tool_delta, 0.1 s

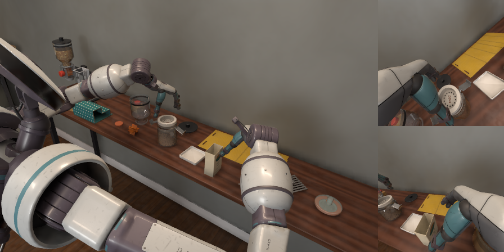R 183 660 912, -51 79 34, 55 0 83, 112, tips 22 -8 153, 30 124 155, 6 124 155. L -97 641 1171, 0 100 0, -74 0 -67, 114, tips 22 9 153, 30 -126 155, 6 -125 155. Base. Camera 834, 1 53 85, 100 -2 0

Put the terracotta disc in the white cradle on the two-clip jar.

R500500500500500500490t500498500i496503499m500466492 L500500500500500500501t500500500i500500500m500500500
